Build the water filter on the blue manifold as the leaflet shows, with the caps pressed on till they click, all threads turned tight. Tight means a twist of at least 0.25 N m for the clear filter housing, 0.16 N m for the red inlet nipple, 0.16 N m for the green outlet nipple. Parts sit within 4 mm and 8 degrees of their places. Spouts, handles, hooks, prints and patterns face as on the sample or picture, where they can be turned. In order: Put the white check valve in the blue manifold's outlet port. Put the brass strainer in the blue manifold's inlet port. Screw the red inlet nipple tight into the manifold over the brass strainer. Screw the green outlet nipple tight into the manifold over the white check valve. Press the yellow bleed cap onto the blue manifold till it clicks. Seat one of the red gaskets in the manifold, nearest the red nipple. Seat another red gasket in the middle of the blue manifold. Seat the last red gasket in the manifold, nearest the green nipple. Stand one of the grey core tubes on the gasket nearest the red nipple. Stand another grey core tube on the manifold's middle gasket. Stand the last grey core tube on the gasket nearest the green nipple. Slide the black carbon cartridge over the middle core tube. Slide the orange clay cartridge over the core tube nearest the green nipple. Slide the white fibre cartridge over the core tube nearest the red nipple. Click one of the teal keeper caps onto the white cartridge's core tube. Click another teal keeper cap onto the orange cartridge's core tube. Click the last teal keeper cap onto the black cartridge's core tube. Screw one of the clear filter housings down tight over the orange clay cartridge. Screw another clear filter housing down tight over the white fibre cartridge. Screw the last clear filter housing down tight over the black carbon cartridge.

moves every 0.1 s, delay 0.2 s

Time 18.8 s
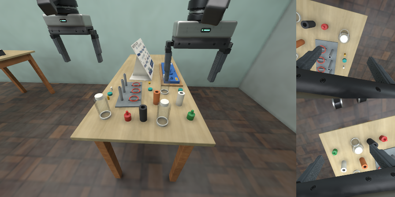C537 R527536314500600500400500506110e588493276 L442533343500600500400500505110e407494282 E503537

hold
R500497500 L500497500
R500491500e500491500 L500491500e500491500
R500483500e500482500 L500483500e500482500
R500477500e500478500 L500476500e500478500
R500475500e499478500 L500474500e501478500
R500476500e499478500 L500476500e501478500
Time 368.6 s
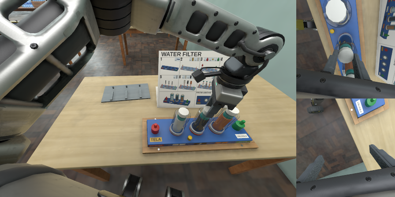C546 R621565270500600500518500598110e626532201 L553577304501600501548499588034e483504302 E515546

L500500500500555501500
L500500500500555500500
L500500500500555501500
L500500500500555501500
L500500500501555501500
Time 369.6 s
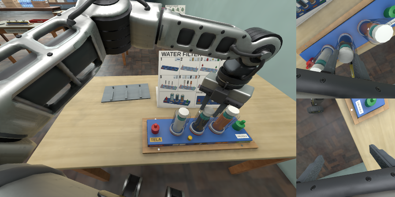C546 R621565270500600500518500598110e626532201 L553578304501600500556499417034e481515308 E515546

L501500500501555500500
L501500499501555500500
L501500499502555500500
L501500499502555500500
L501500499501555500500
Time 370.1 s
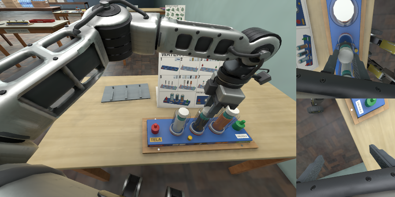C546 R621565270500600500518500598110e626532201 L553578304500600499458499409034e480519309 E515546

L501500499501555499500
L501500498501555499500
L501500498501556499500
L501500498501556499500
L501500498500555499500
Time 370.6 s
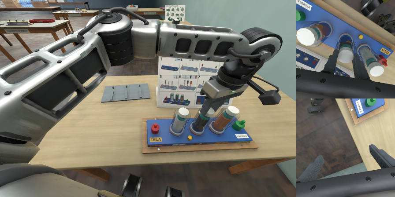C546 R621565270500600500518500598110e626532201 L553578304500600500401500490034e481522310 E515546

L500500498500555500500
L500500498500555500500
L500500498500555500500
L500500498500555500500
L500500499500552500500
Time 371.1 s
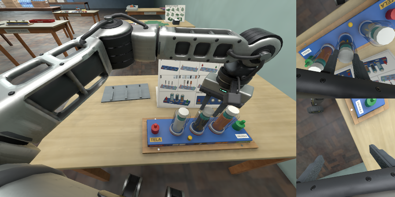C546 R621565270500600500518500598110e626532201 L553578304500600500440500580034e481524310 E515546

L500500499500533500500
hold
L499500499500502500500
hold
L499500499500500500512
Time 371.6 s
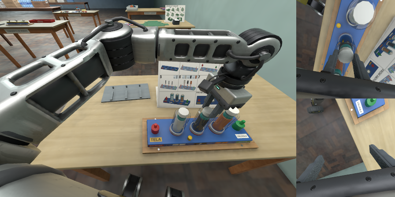C546 R621565270500600500518500598110e626532201 L553578304501600500485500599034e481525310 E515546

hold
hold
hold
L501500500500496500500
L501500500500480500500
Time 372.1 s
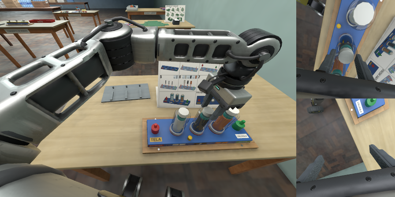C546 R621565270500600500518500598110e626532201 L553578304501600500486500599046e480525310 E515546

L500500500500462500500
L500500500500453500500e499493499
L500500500500452500500
L500500500500452500500
L500500500500452499500
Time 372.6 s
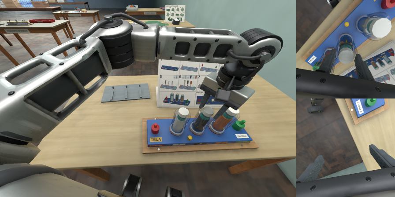C546 R621565270500600500518500598110e626532201 L553578304500600501428500569046e481523310 E515546

L500500500499452499500
L499500500499452500500
L500500500500452500500
L500500500500452500500
L500500500500451499500
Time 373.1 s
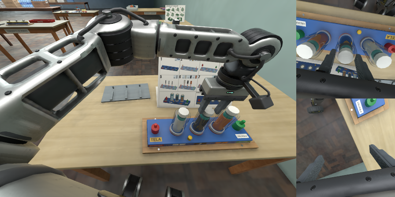C546 R621565270500600500518500598110e626532201 L553578304500600500400500495046e481521310 E515546

L500500500500451499500
L500500500499452500500
L500500500499455500500
L500500500500472500500
hold
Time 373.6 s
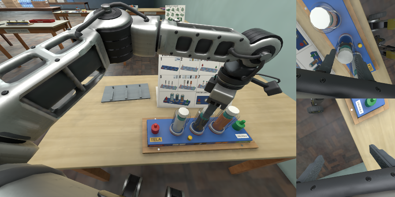C546 R621565270500600500518500598110e626532201 L553578304500600500449500414046e481519309 E515546

L500500500500499500500
hold
L500500500500500500481
hold
hold
hold
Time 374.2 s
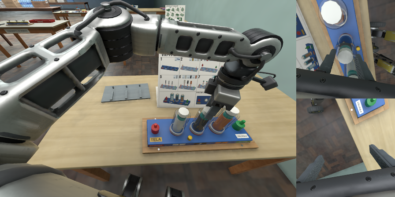C546 R621565270500600500518500598110e626532201 L553578304500600500456501410035e481519309 E515546

L500500500500504500500
L500500500500521500500
L500500500500539500490
L500500500500548500500
L500500500500550500500
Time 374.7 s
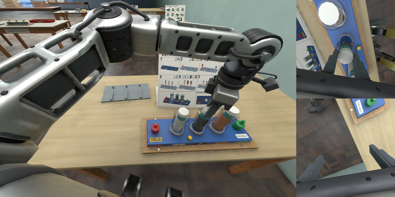C546 R621565270500600500518500598110e626532201 L553578304501600500438501421034e481520309 E515546

L500500500501550500500
L500500500501550500500
L500500500501550500500
L500500500501549500500
L501500500501543500500
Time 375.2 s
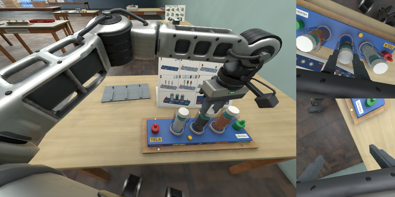C546 R621565270500600500518500598110e626532201 L553578304501600500400501503034e480522310 E515546

L501500500500535500500
L501500500501531500500
L501500500501531501500
L501500500501531501500
L501500499500530500500
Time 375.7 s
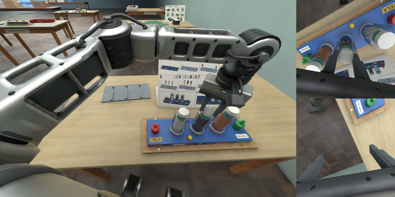C546 R621565270500600500518500598110e626532201 L553578304501600500427501568034e480524310 E515546

L500500499500521500500
hold
hold
L499500499500503500527
hold
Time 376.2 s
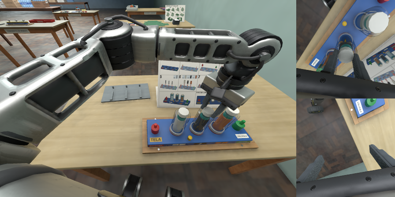C546 R621565270500600500518500598110e626532201 L553578304501600501452500588034e481524310 E515546

hold
hold
L500499500
L500490500
L499480500
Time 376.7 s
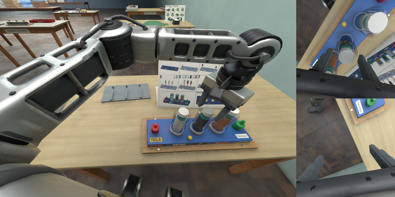C546 R621565270500600500518500598110e626532201 L553578304501600501454500589061e481524310 E515546

L496470500
L492463500
L483464499
L474469499
L474477499e478484505
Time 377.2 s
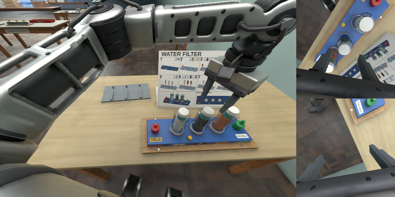C546 R621565270500600500518500598110e626532201 L550564304501600501454500589061e479518310 E515546

L481484499
L490492499
hold
hold
hold
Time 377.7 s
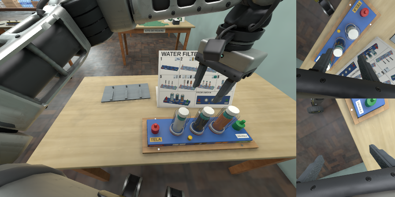C546 R621565270500600500518500598110e626532201 L540554303501600501454500589061e469511312 E515546

L500500500
hold
hold
hold
hold
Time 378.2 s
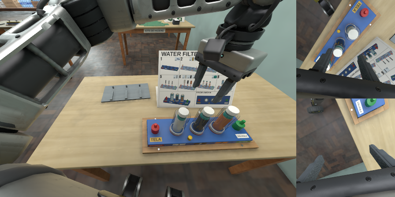C546 R621565270500600500518500598110e626532201 L540554303501600501454500589061e469511312 E515546

hold
hold
hold
hold
hold
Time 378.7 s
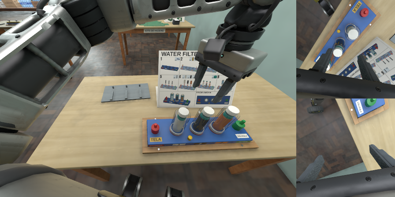C546 R621565270500600500518500598110e626532201 L540554303501600501454500589061e469511312 E515546

done
